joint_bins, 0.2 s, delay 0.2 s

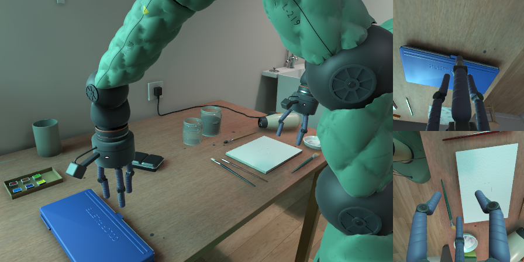R joints -27 43 15 71 -6 60 51, 544 114 101, -10 19 -98, 35 93 14, 74. L joints 65 -3 16 106 -9 43 -63, 210 592 89, 4 -1 -100, -6 -100 0, 44. Torso joints 67. Camera -318 418 473, 92 1 -39, 3 -100 4

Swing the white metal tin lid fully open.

122 135 128 121 147 120 148 148 122 132 126 121 132 132 127 36 128
